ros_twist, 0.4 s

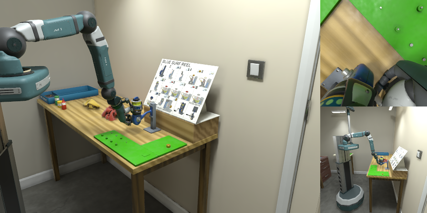R 523 377 895, 79 53 -31, -32 -7 -95, 3, tips 18 34 105, 18 60 107, 7 45 63. Base. Camera 419 -990 1391, 17 94 -30, 98 -18 0

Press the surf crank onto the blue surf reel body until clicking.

twist: {linear: {x: 0.005, y: -0.009, z: 0.000}, angular: {x: 0.00, y: 0.00, z: 0.00}}
gripper: {position: 0.000}
thumb: {thumb_x: 0.000, thumb_y: 0.000, thumb_z: 0.000}
index: {index_x: 0.000, index_y: 0.000, index_z: 0.000}
middle: {middle_x: 0.000, middle_y: 0.000, middle_z: 0.000}
cmd_vel: {linear: {x: 0.000, y: 0.000}, angular: {z: 0.002}}
